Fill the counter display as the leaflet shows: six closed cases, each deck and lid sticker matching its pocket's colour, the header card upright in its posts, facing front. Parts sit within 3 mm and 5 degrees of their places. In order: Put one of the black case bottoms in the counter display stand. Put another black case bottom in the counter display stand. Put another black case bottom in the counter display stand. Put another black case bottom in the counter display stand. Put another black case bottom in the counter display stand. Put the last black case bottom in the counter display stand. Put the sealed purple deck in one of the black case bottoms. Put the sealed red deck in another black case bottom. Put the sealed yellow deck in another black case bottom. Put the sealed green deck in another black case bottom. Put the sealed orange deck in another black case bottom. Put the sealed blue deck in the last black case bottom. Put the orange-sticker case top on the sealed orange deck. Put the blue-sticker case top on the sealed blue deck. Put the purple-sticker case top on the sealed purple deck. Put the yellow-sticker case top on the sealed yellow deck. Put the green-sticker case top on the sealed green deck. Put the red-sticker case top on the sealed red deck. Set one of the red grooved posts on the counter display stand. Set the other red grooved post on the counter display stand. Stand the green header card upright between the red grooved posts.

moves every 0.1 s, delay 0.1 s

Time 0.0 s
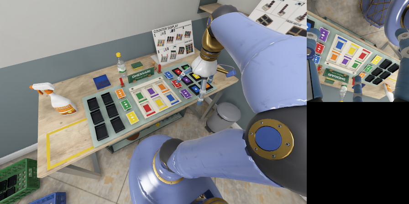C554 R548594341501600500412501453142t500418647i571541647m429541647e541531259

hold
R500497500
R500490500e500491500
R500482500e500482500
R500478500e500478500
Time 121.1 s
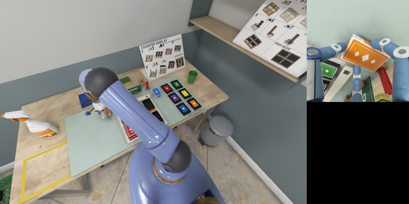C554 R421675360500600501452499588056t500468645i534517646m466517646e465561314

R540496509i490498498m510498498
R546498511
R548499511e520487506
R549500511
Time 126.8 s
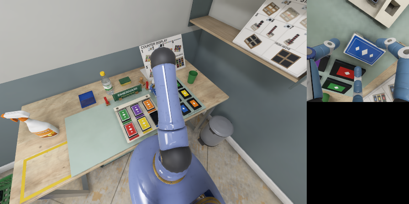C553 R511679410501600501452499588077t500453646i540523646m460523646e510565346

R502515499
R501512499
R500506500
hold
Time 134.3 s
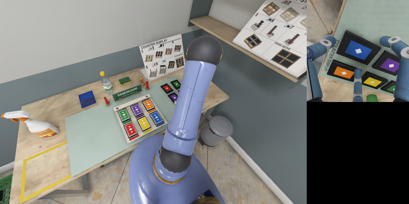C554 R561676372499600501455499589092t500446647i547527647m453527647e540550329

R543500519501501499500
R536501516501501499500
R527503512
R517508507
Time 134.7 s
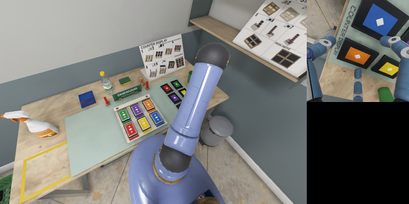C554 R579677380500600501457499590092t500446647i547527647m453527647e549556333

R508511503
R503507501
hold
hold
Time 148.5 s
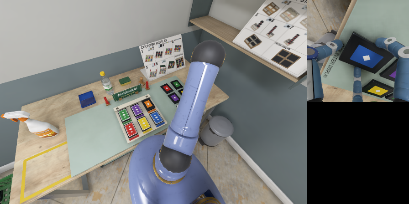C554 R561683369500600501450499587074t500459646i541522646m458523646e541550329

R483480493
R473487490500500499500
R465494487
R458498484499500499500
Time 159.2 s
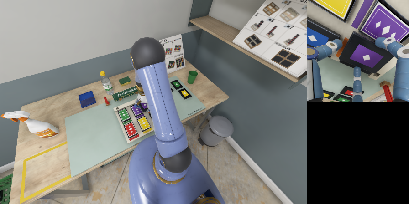C554 R481675369505600501452502588074t500458647i541521647m458523647e494547323

R467500487
R479502491499500500500
R488505495
hold
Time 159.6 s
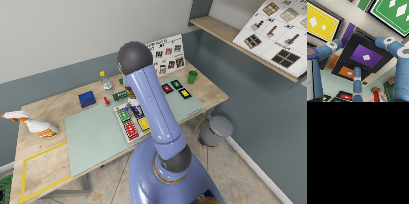C553 R473676365506600500452503588074t500458647i541521647m458523647e488548321

R499501500
hold
hold
hold
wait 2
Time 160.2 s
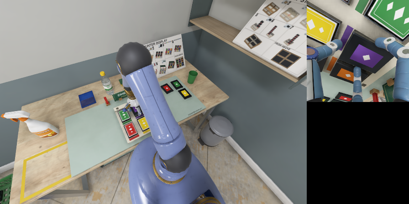C554 R473676365506600500452503588074t500458647i541521647m458523647e488548321

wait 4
R500500500
R500502500501500500500
R500503500
R500503500501501500500
R500502500
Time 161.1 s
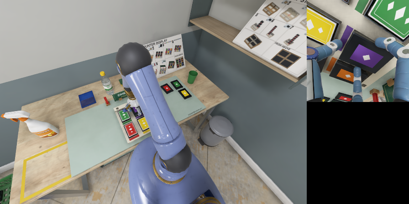C554 R473677365506600501452502588074t500458647i541521647m458523647e488549321

R500502500500500500500
hold
R501501500
R502500499
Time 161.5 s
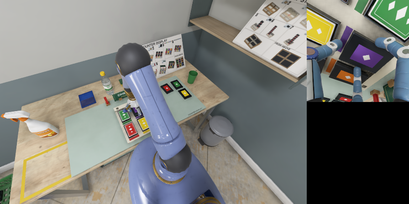C554 R473678365506600501452502588074t500458647i541521647m458523647e487549322

R502500499
R502501499
R502501500500500501500
R501501500500500503500
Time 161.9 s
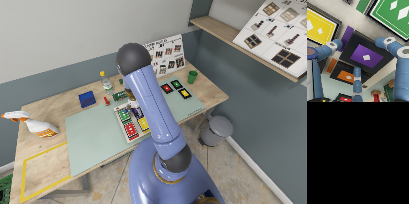C554 R474679365505600501452501588074t500458647i541522647m458523647e488549322

R501502500501500504500
R500502500501500503500
R500502500
R500502500
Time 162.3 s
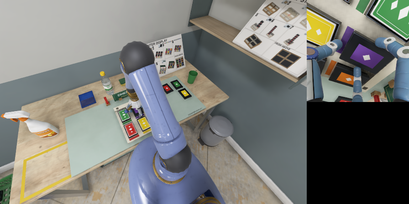C554 R474680365501600502452499588074t500458647i541522647m458523647e490549323

Rt500499500i497500500m503500500
Rt500497500i499501500m502500500
R500500500t500495500i500502500m501501500
hold
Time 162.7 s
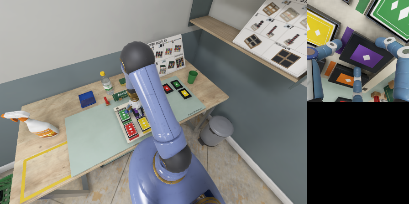C554 R474680365501600502452499588077t500456647i541522647m458523647e490549324

hold
Rt500497500i500502500m500501500
R499499501t500496500
R499498503t500495500i501502499m499502499
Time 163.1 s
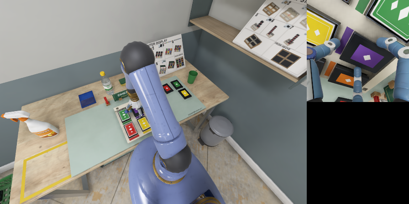C554 R473680366501600502452499588081t500452647i542524647m458524647e490549324

R498496504t500494500i502503499m498503499
R498495503t500497500i502502500m498502500
R499493501t500498500i503501500m497502500
R500493500t500499500
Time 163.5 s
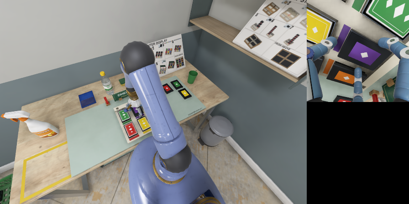C554 R473678367501600502452499588087t500448647i544526646m456526646e491548323

R500496500i502500500m498500500
hold
hold
hold
R511499504t500498500i502501500m499501500
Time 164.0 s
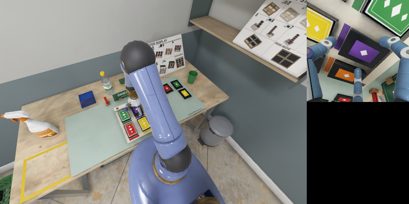C554 R473677367501600502452499588090t500447647i546526646m454526646e491548322

R523499509
R535500515i501501500
R542500518500501501500
R546500519
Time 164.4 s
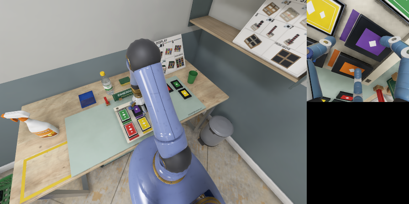C554 R487677373500600502453499588092t500445647i547527646m454527646e499547326

R547500520m499500500
R546500520
R546500519
R547500519
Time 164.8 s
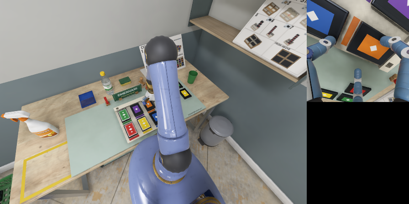C554 R508677381500600501453499588093t500445647i547527646m453527646e511549331

R547499520500501500500
R547500520e522509510
R546500520e520510510
R546500520
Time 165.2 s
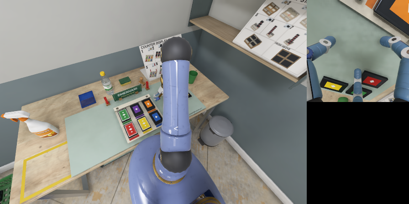C554 R526677389500600501454499589093t500445647i547527646m453527646e521553336

R548499520
R547500520500501500500
R547500520
R547500520
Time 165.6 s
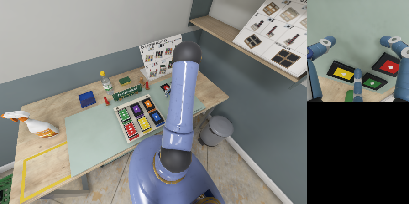C554 R550677399500600500454500589093t500445647i547527646m453527646e533559341

R545500518
R538501516
R530503513
R518507508
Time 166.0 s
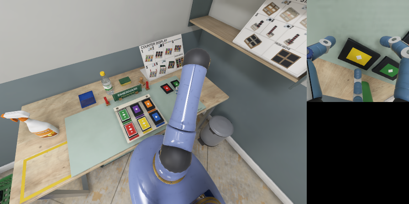C554 R566677405500600500454500589093t500445647i547527646m453527646e542568344

R509510504501501500500
R503507501
hold
hold
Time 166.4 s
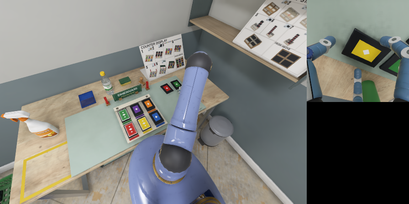C554 R570680406500600500455500589093t500445647i547527646m453527646e544570345

R500500500
R500501501
R500507500
R499513499500499499500
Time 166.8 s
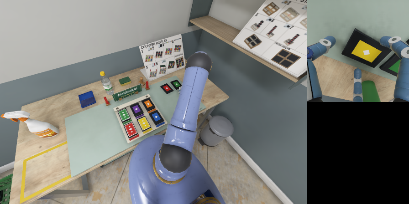C553 R570681407500600501455499589093t500445647i547527646m453527646e544571346

R499514499
R500511500
R500506500
Rt500503500i497498500m502499500
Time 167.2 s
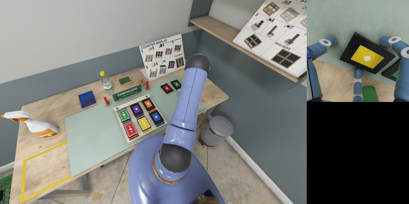C553 R570686407501600501454500589092t500445647i547527646m454527646e544573347

Rt500508500i492495500m507496500
Rt500512500i489494500m511494500
Ri489494500
Rt500512500i489494500m511494500
Rt500512500i501500500m500500501
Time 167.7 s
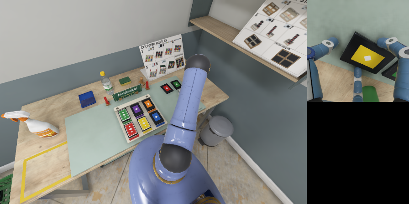C553 R570685407501600501454500589079t500453647i541524646m459524646e544573347

Rt500512500i501500500m500501500
Rt500501499i498499500m502499500
R499504501t500501499i494498500m504497500
Rt500502499i493497500m505496500
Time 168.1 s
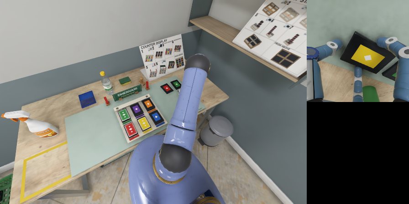C553 R570685407501600501454500589076t500458646i543522646m459523646e544573347

hold
hold
R500502500
R500498500
R498489498
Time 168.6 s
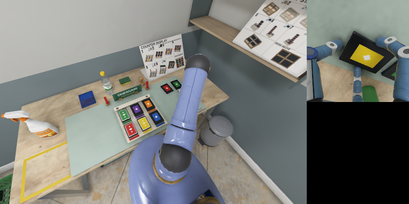C553 R569685407501600501454499589073t500459646i541522647m459522647e544573347

R495479496
R490476492
R484481487
R475488479
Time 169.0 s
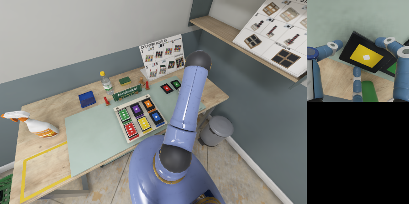C554 R565676403501600501454499589073t500460646i541521647m459522647e540564342

R468495473
R463498469499500499500
R461499467499499499500
R460500467
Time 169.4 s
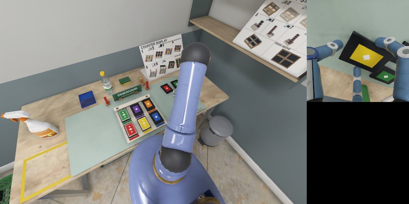C554 R550675390502600501454500589073t500460646i541521647m459522647e532553336

R460500467499500499500
R460499467
R460499466
R462500467499499500500
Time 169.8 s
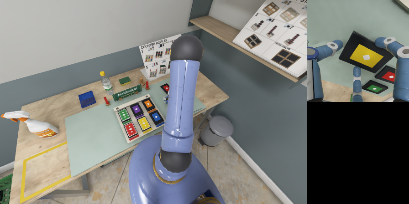C554 R532675375503600501454500589073t500460646i541521647m459522647e522546328

R462500467499499499500
R461500467
R460499467
R461499468499499500500
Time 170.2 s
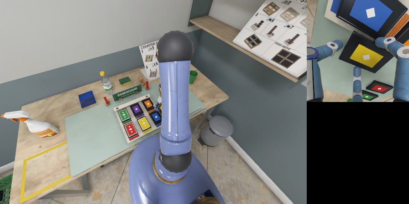C554 R514675361504600501453501588073t500460646i541521647m459522647e511541321

R461500467499499499500
R462500467
R462500468
R466500472499500500500
